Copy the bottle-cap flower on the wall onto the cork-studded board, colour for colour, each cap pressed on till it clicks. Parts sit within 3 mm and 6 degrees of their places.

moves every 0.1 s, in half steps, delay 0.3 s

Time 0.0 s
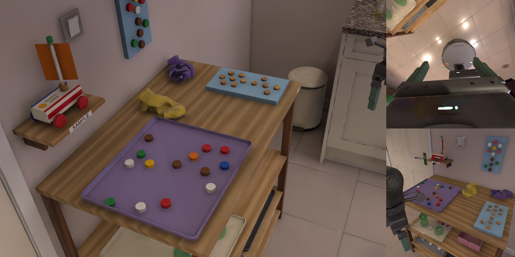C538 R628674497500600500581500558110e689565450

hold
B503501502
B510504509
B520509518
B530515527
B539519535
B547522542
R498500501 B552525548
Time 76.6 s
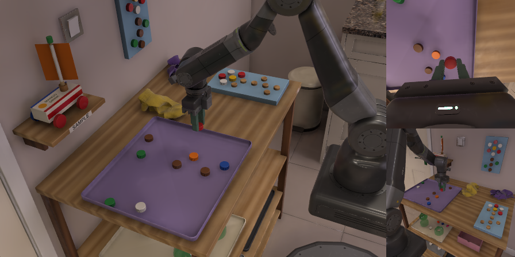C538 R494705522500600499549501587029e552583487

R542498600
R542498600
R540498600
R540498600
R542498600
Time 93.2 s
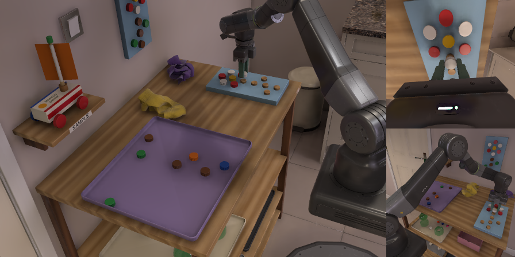C538 R538714612500600500545500590029e564605538

R500518496
R500518496
R500518498
R500518498
R502516498
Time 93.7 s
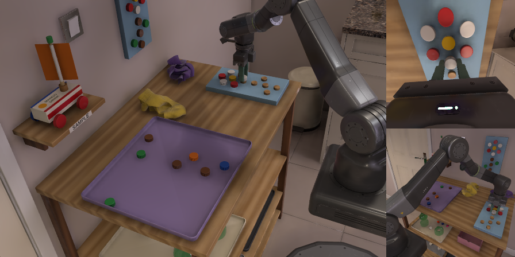C538 R538719612500600500545500590029e563607540

R500516498
R500520498
R500522498
R500520498
R500512498
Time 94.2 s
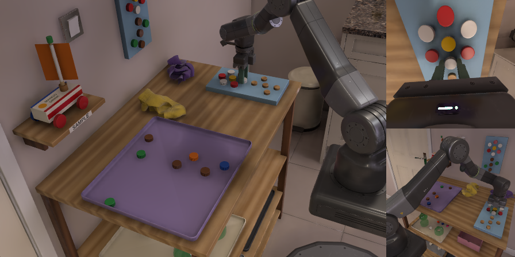C538 R538721612500600501545500590029e563609541

R500504498
R500502498
hold
hold
R500498498
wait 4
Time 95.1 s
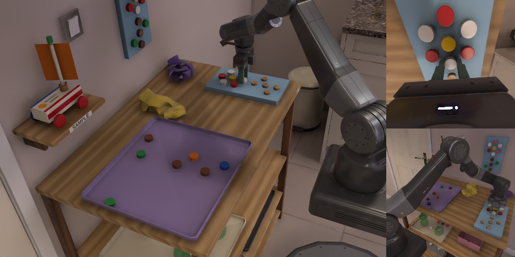C538 R538721612500600500545500590029e563609540

hold
hold
hold
R500498498500500500511
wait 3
R502498496
hold
R502494498
R500482498
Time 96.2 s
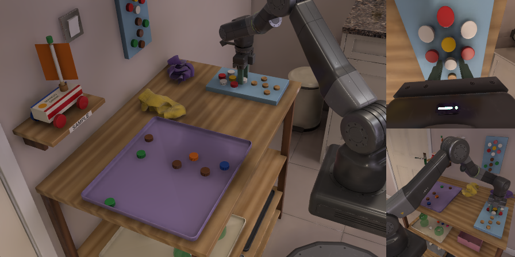C538 R538721612500600500545500590040e563609540

R500474498
R502480498
hold
hold
hold
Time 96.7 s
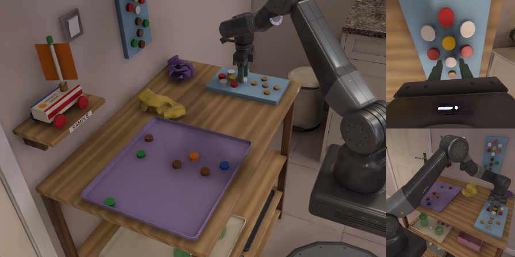C538 R538718612500600500545500590040e563607539

R500498498500500500472
hold
hold
hold
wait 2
R500500498
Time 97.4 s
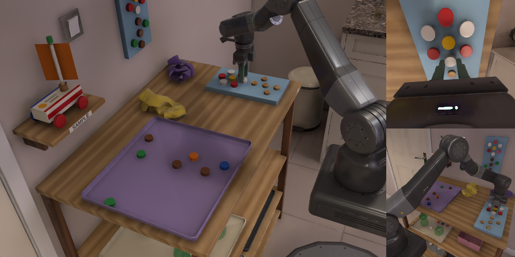C538 R538718612500600500545500590018e563607539

R500508498
R500516498
R502518496
R502522496
R502530496
R502534496
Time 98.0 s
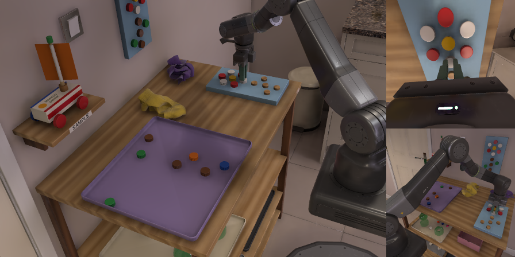C538 R538719612500600500545500590012e563608540

hold
R502530496
R502520496
R502508496
R502500496
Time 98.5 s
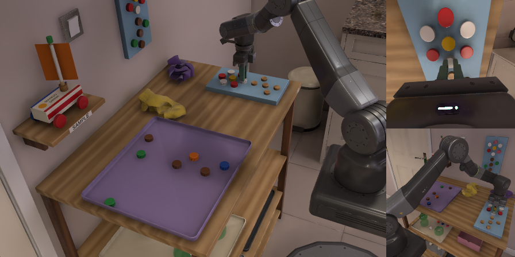C538 R538719612500600501544500590012e563608540

R502494496
R502492496
hold
hold
hold
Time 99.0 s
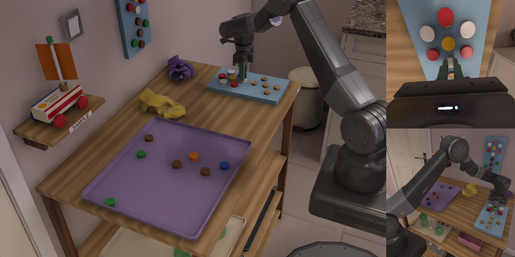C538 R538719612500600500545500590012e563608540

R500480498500500500532
R496458494
R482442482
R466440464
R444454446
R428476430
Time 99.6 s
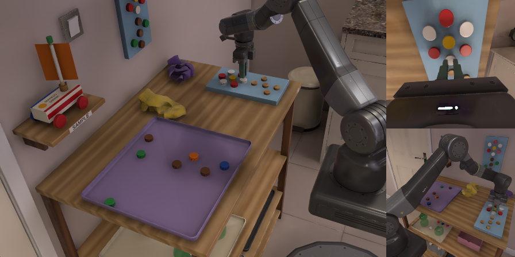C538 R537713612500600500545500589012e564604537

R420492424
R418496424
R420498424
R420498422
R420498422
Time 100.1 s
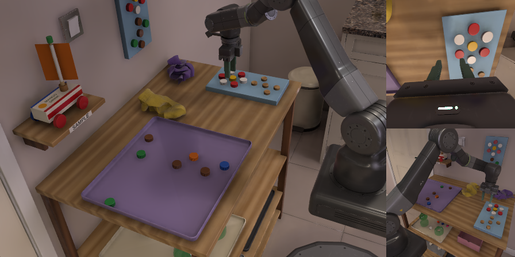C538 R519705596500600500545500589044e556598525

R420498422
R420498424
R420498424
R420500424
R420500424
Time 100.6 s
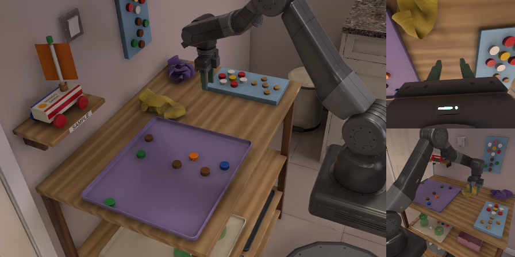C538 R497705575500600500545500589044e547598513

R418498424
R418498424
R420498424
R420500426
R420502426
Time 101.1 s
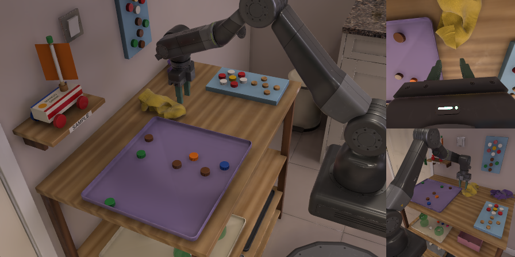C538 R475705555500600500545500589044e536601502

R424510428
R436526438
R450544452
R472552472
R488548488
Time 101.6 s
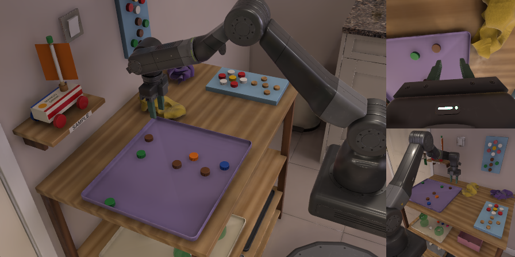C538 R453707535501600500545500590044e525610493

R500534496
R502522498
R502510500
hold
hold
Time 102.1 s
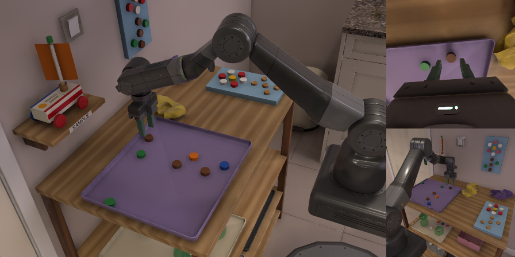C538 R447718530500600500545500589044e520616492

hold
hold
hold
R504498502
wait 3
R502510500
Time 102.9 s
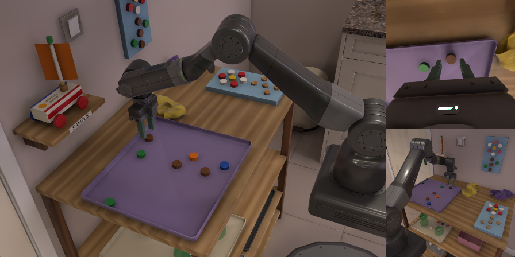C538 R447719530500600500545500590044e520617492

R502522500
R502526500
R502522500
R502516500
R502510500
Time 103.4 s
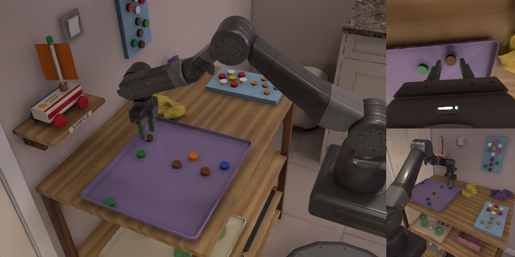C538 R447723530500600499545500590044e519619492

R502504500
hold
hold
R502498500500500500460
R502498500500500500460
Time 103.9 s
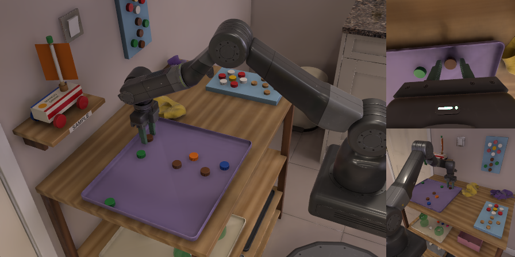C538 R447726530500600500545500590044e518620493

R502498500500500500460
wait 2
R502498498500500500470
R502496498
R502480500
R502460502
R506436504
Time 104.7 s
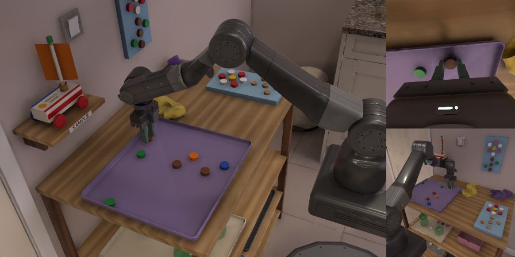C538 R447726530500600499545500590029e518620493

R514422508
R536424524
R558436542
R576460558
R584482564
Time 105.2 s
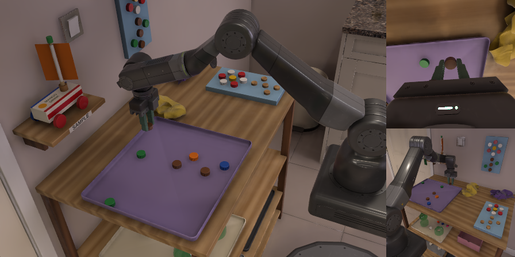C538 R451710532500600500545500590029e524610493

R586496566
R586498564
R586498564
R588498564
R588498564
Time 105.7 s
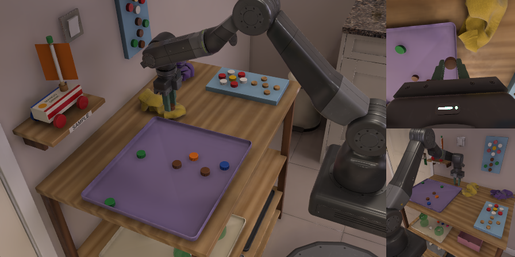C538 R472705549500600499545501590029e536600501

R586500564
R586498564
R586498564
R586498564
R586498564
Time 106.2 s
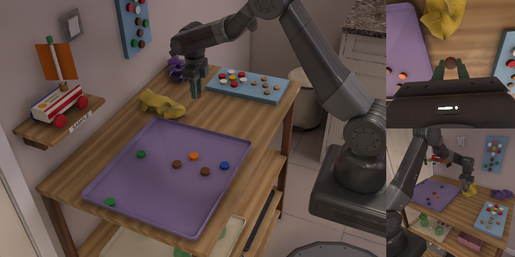C538 R496705567500600499545501590029e548595510

R586498564
R586498564
R586498564
R586500564
R586500562
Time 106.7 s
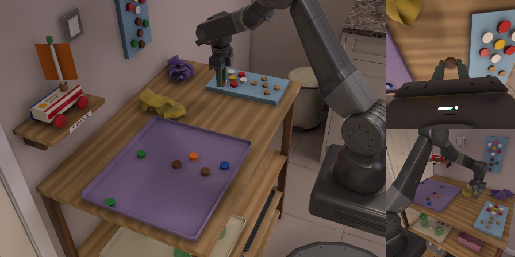C538 R519705585500600499545501590029e558593520

R584500562
R578508556
R566520548
R546530532502500500500
R526534516
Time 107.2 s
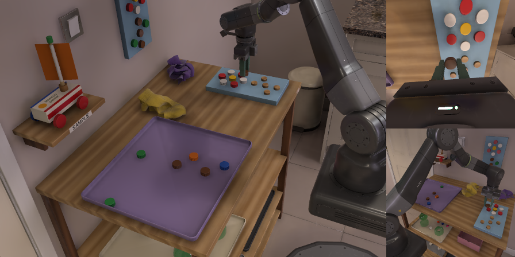C538 R542706602500600499545501590029e568595530

R512528504
R504520500
R500510498
hold
hold
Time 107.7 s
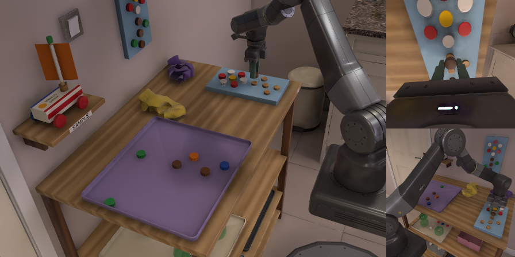C538 R548714607500600500545500590029e570600536

hold
hold
hold
R500498496
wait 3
R500506496
R500516496
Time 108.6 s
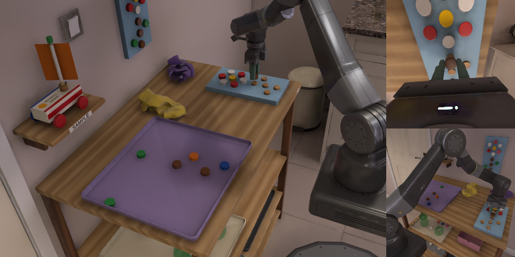C538 R548714607500600500545500590029e569600536

R500520498
R500518498
R502518498
R502518498
R500516498
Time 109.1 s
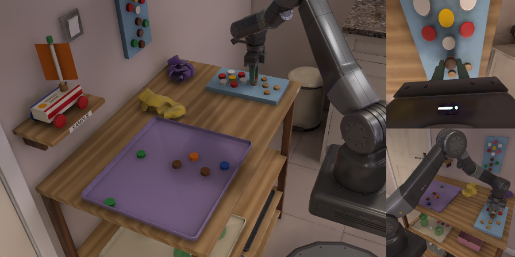C538 R548719607500600500545500590029e568602537

R500514498
R500514498
R500518498
hold
hold
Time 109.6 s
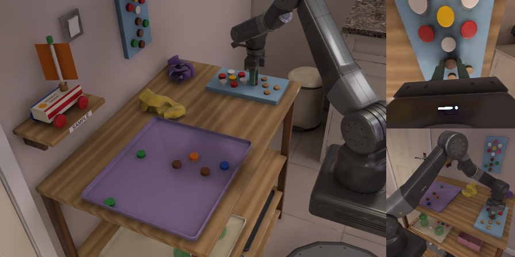C538 R548721607500600500544500590029e568603538

R500510498
R500504498
R500502498
hold
hold
R500498498
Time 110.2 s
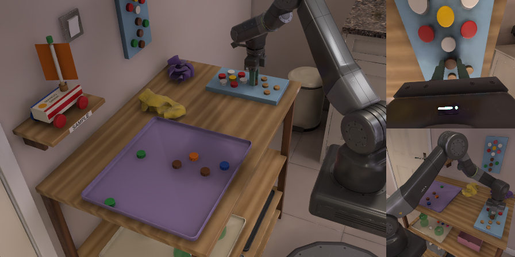C538 R548721607500600500545500590029e568603538

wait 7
R500498498500500500511
hold
hold
hold
R502494496
R502482496
R500474498
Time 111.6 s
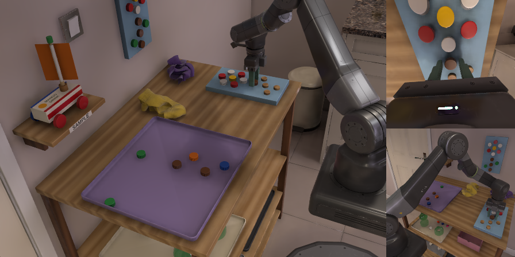C538 R548721607500600500545500590040e568603538

R500480498
hold
hold
R502498498500500500472
hold
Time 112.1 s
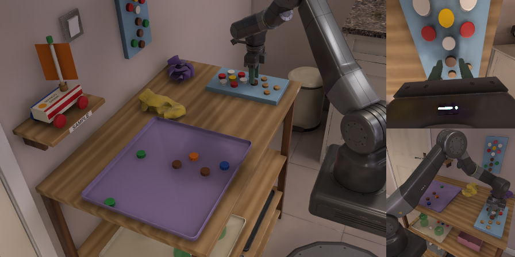C538 R548718607500600500545500590040e569601537

hold
R500498498
hold
hold
hold
R500504498
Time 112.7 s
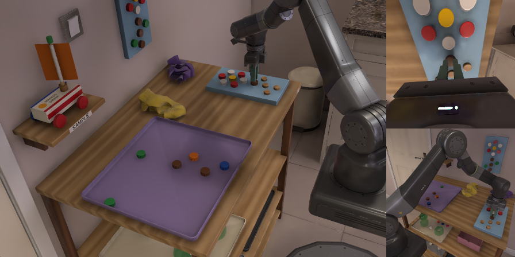C538 R548718607500600500545500590012e569601537

R500512498
R502518498
R502518496
R502524496
R502530496
R502530496
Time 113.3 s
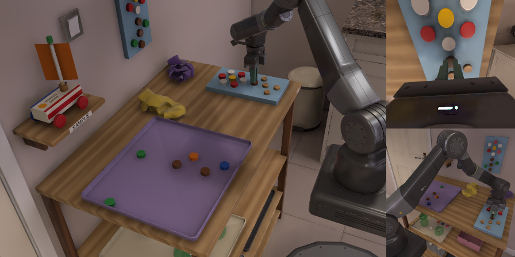C538 R548719607500600500544500590012e568602538

hold
R502522496
R502512496
R502502496
R502494496
R502492496
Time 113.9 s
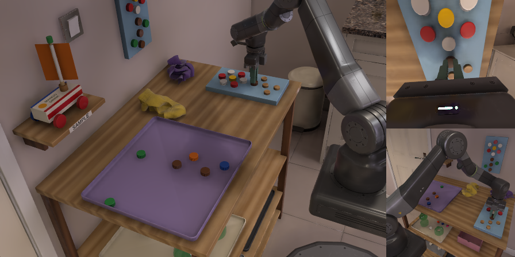C538 R548719607500600500544500590012e568602538

hold
hold
R500496498
R500496498500500500532
R500486498
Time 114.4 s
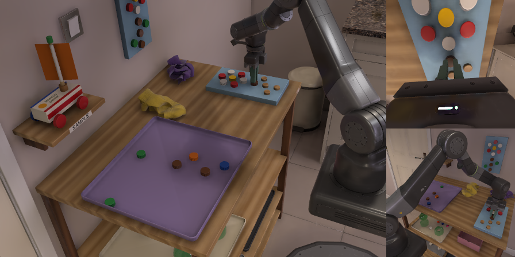C538 R548719607500600500545500590012e568602537

R500470496
R490450488
R474440474
R454448454
R436468436
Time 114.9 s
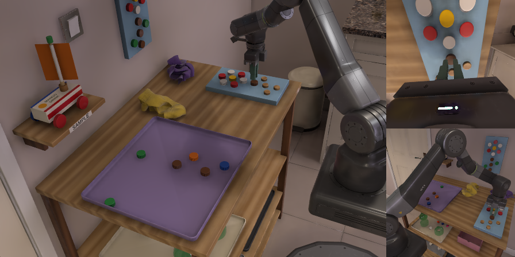C538 R547713606500600499545500590030e569599535

R424484426
R422494422
R422498422
R422498424
R420498424
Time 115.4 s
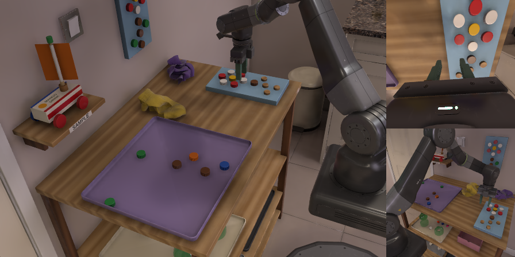C538 R530705590501600500545500590044e563592522

R420498424
R422498422
R422500422
R422500424
R422498424
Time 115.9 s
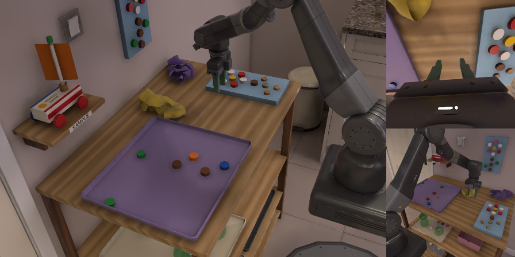C538 R508705570501600500545500590044e554591511

R422498424
R422498424
R422498426
R422498426
R422500424
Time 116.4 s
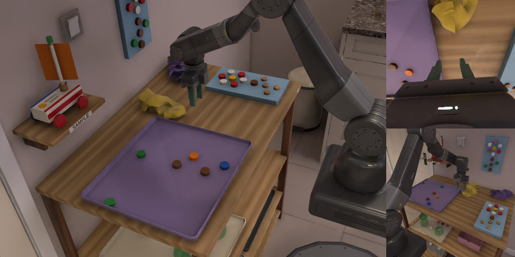C538 R486705549501600500545500589044e544593500

R422500424
R422498424
R422498426
R422502426
R424506426
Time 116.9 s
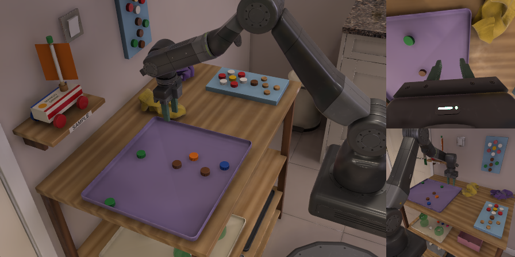C538 R464705529501600500545500590044e534598490

R432520434
R446538448
R466550466
R484550482
R496538494
